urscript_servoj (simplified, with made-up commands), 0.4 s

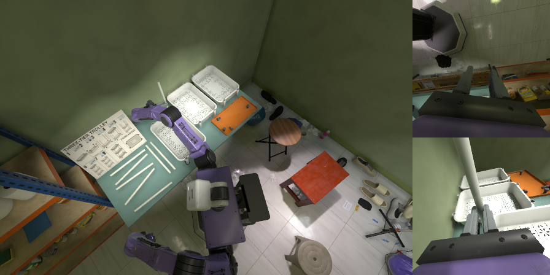R joints 144 43 -24 76 -42 -116 -9, 279 -729 204, -78 -52 -34, -56 83 0, 13. L joints 162 -9 20 114 16 -54 -41, 430 100 144, 0 0 -100, 97 25 0, 38. Torso joints 666. Base. Camera 97 87 1259, -5 -43 -90, -99 16 -2
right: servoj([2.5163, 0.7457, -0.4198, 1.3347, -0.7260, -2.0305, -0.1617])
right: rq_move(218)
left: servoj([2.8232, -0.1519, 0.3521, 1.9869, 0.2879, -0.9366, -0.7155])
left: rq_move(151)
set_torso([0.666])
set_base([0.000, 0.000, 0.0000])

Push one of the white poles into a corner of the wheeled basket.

right: servoj([2.5367, 0.7441, -0.4476, 1.3913, -0.7328, -2.0072, -0.1347])
right: rq_move(255)
left: servoj([2.8236, -0.1523, 0.3522, 1.9873, 0.2877, -0.9357, -0.7156])
set_base([0.000, 0.000, 0.0002])
